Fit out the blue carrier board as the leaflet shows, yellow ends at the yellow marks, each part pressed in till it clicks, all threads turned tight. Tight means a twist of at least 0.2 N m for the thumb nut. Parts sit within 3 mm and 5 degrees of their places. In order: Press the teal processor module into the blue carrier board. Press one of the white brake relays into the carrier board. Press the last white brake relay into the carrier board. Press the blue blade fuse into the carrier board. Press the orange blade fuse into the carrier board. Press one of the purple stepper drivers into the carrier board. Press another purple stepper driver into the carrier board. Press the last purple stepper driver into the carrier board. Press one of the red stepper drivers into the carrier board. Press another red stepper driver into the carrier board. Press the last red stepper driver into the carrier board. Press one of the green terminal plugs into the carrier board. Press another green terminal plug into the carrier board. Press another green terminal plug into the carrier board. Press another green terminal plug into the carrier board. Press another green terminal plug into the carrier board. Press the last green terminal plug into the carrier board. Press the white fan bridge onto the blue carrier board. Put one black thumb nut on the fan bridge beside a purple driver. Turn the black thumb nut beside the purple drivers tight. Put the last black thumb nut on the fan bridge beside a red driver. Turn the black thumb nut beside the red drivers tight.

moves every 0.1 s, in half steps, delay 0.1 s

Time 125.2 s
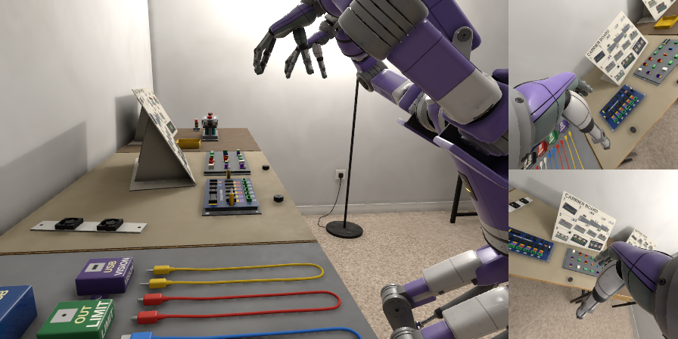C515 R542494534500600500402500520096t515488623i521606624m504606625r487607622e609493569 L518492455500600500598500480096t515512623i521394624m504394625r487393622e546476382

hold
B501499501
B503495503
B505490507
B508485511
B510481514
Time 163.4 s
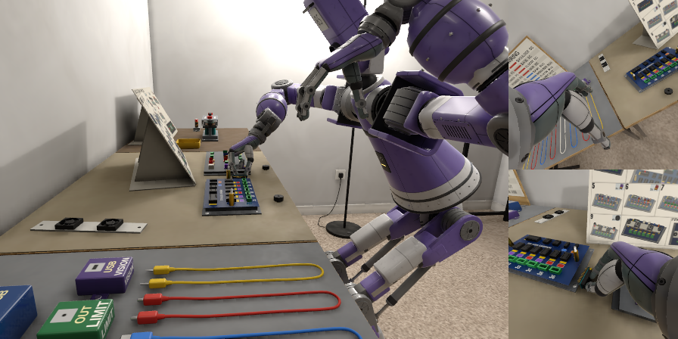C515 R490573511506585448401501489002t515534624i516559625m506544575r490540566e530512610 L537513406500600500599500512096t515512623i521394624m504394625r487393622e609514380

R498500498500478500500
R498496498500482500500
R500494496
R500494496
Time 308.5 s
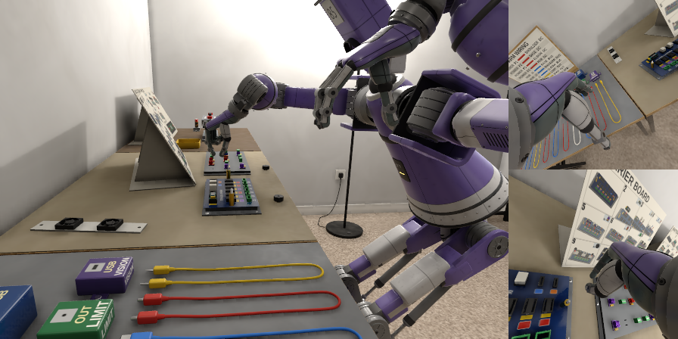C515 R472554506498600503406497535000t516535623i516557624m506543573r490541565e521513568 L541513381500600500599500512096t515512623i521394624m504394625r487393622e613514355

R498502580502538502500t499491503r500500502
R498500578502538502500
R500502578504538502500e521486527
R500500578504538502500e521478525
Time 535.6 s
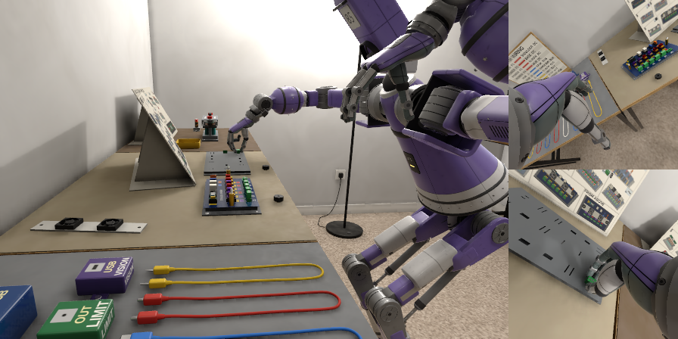C515 R483571597500600500401500487010t515533624i523559625m506558625r490540566e579517622 L556513402500600500599500511096t515512623i521394624m504394625r487393622e629513375

R500486500t501507498i500498499m500495499r500500499
R500470500t501512497i499496498m500493498r500500497
R500444490
R503426476i499495498r500500497
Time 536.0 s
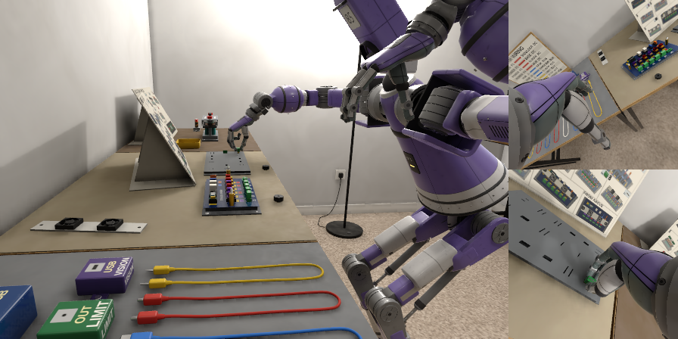C515 R484568597500600500401500487008t515534624i524558625m506557625r490540565e579516622 L556513402500600500599500511096t515512623i521394624m504394625r487393622e629513375

R504428448r500500497
R505444422
R508468406r500500497
R508486396500502500500
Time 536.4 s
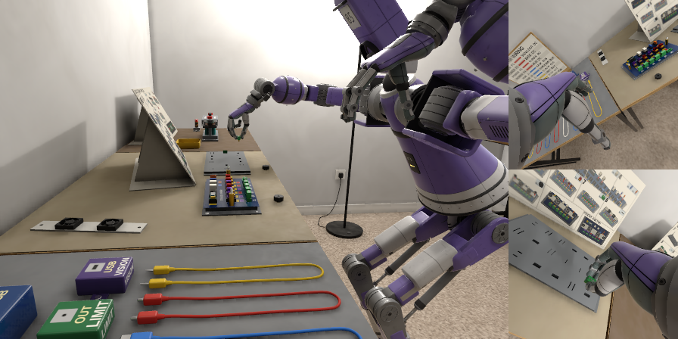C515 R485554587500600500401500487008t515535624i524558625m506557625r490540561e577514621 L556513402500600500599500511096t515512623i521394624m504394625r487393622e629513375

R511496390r500501497e453492478
R511500388e449488474
R509500390
R509500390m499494497r500501498
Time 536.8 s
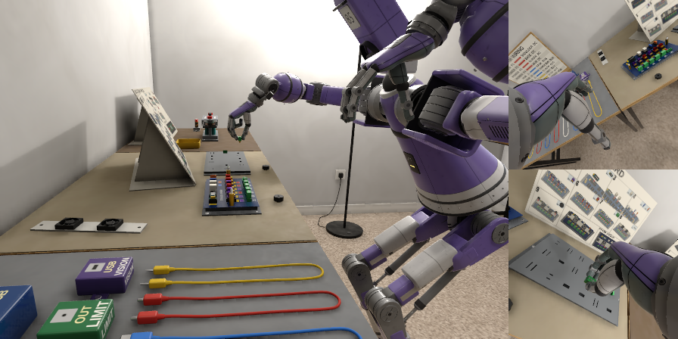C515 R487552564500600500401500488008t515535624i524558625m506557625r490541558e567513616 L556513402500600500599500511096t515512623i521394624m504394625r487393622e628514375

R511500388
R511500392
R511500390r500502499
R509500392
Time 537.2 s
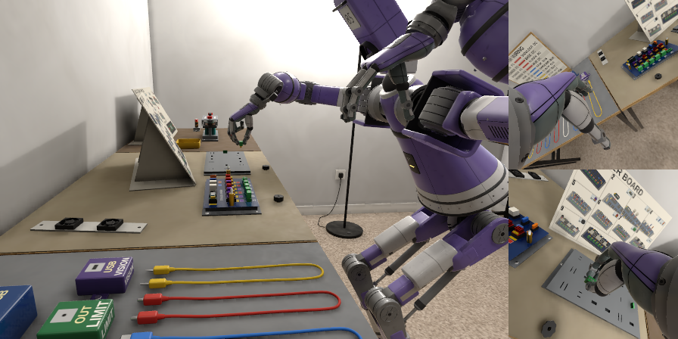C515 R489552540500600500401500488008t515535624i524558625m506557625r490542556e554512607 L556513402500600500599500511096t515512623i521394624m504394625r487393622e628514375

R509502390e437490427
R511502390e441488421
R511500392e446492416
R510504394498502500500e452496414
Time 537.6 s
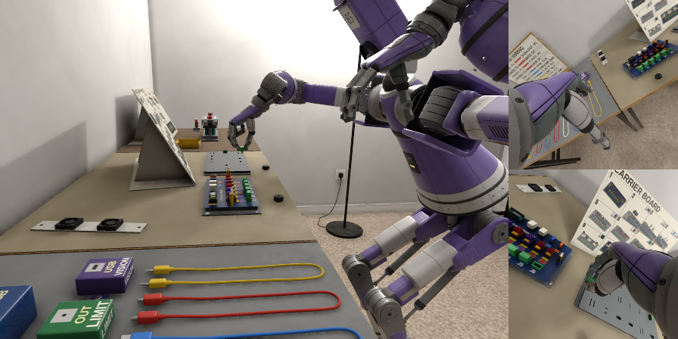C515 R491552514500600500401500488008t515535624i524558625m506557625r490544555e537509587 L556513402500600500599500511096t515512623i521394624m504394625r487393622e629513375

R508516398
R508530408
R507544434
R504548464
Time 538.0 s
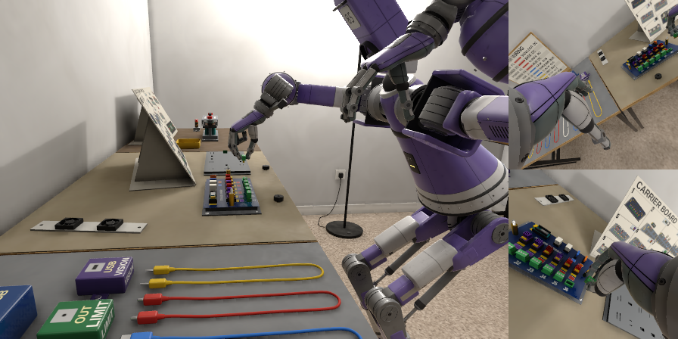C515 R493555495500600500401500489008t515535624i524558625m506557625r490544555e531510573 L556513402500600500599500511096t515512623i521394624m504394625r487393622e628513375

R501540486
R500526496
R500514500
hold
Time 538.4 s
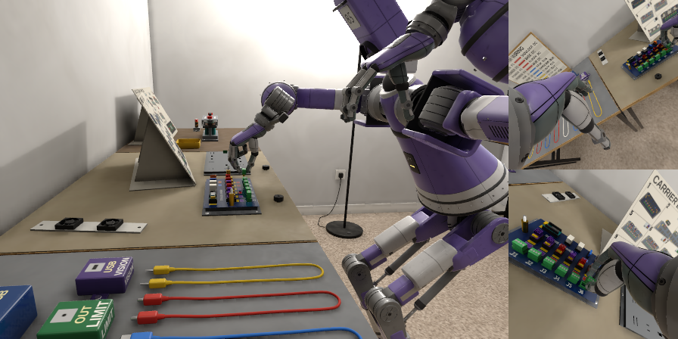C515 R493564490500600499401500489008t515535624i524558625m506557625r490544555e530515569 L556513402500600500599500511096t515512623i521394624m504394625r487393622e628513375

R500500500
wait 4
R500504500502498500500
R500506500502496500500
R500506500500496500500
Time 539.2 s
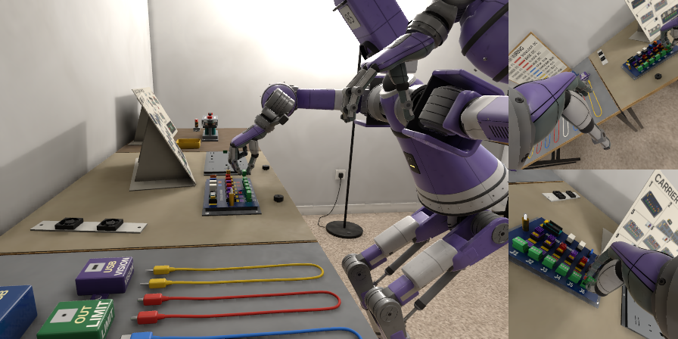C515 R493564490500600500401500488008t515535624i524558625m506557625r490544555e530515569 L556513402500600500599500511096t515512623i521394624m504394625r487393622e629513375

hold
hold
hold
R500502500t501516494i499493498m500491496r500499501
R500506500t501521492i498491497m500489495
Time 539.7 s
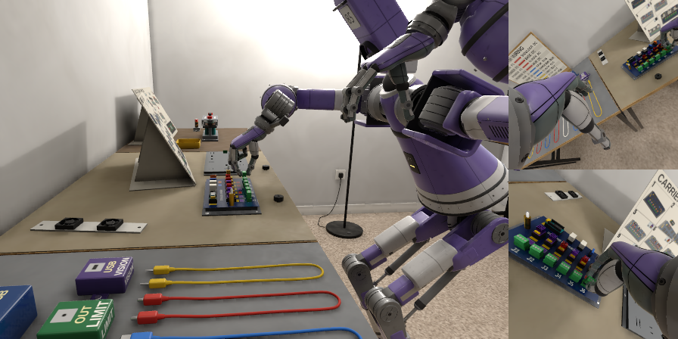C515 R493565490500600500401500487008t515535624i524558625m506557625r490544555e530515569 L556513402500600500599500511096t515512623i521394624m504394625r487393622e629513375

R500510500i498490497
R500512500t501521492m499488495
R500514500
R500516502m499488494r500501499
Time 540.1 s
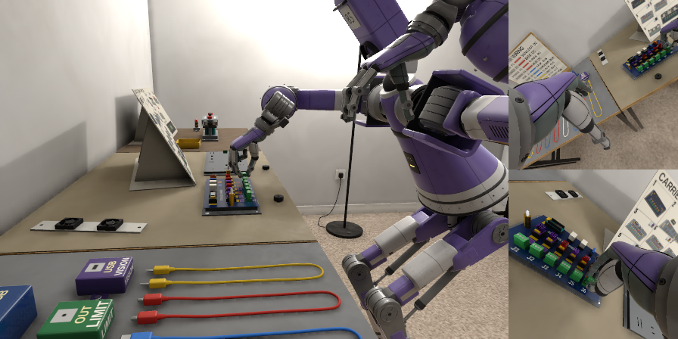C515 R493566490499600500401499487006t515535624i523557625m506556625r490543556e530516569 L556513402500600500599500511096t515512623i521394624m504394625r487393622e629513375

R500516502
hold
hold
R500518500t503524490i498490496m499488494
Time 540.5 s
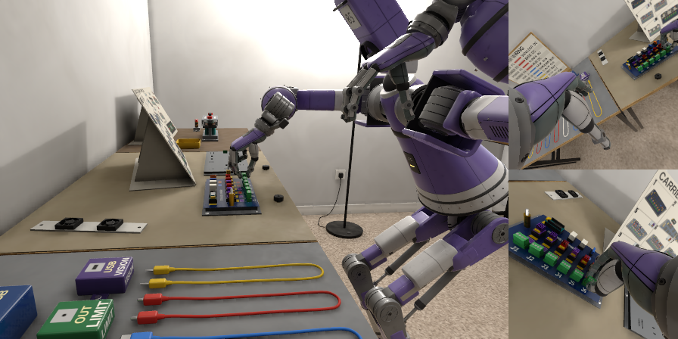C515 R493567490499600499401499487006t515535624i523557625m506556625r490544555e530516569 L556513402500600500599500511096t515512623i521394624m504394625r487393622e629513375

R500520500t503526489i498489496m499487493
R500522502
R500526502m499486493
R500524502i498488495
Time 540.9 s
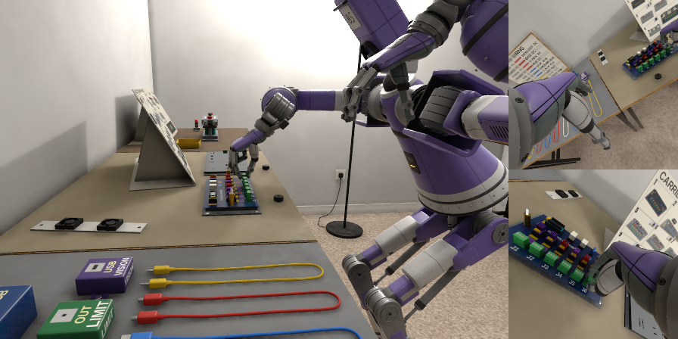C515 R493567490499600499401499487006t515535624i523557625m507556625r490544555e530517569 L556513402500600500599500511096t515512623i521394624m504394625r487393622e629513375

R500524502m499487494
hold
hold
R500514500
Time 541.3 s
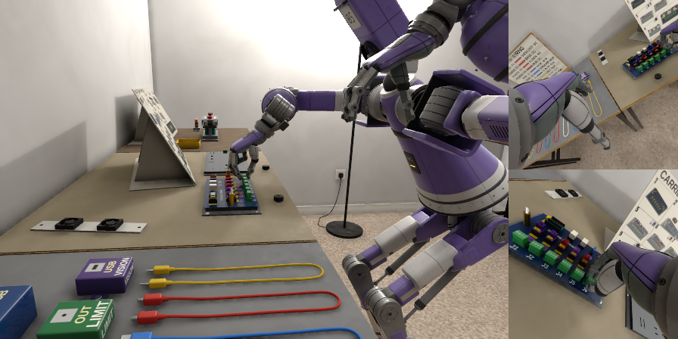C515 R493568490499600499401499487006t515535624i523556625m508555624r490544555e530517569 L557513402500600500599500511096t515512623i521394624m504394625r487393622e629513375

R502506498
R500500498
R500496498
R500496498
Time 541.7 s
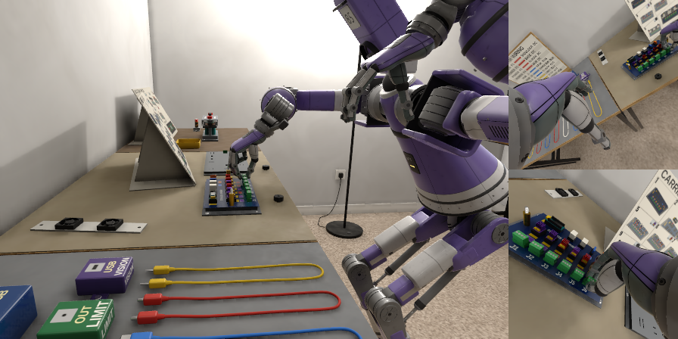C515 R493568490500600500401500487006t515535624i523556625m508556625r490544555e530517569 L556513402500600500599500511096t515512623i521394624m504394625r487393622e628513375

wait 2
Rt501514495i499494498m498493497
R502498498t501500500i500499500m500499500
Rt500499500i500501500m500501500
Rt500498500i500501500m501501500
Ri500502499m500502499
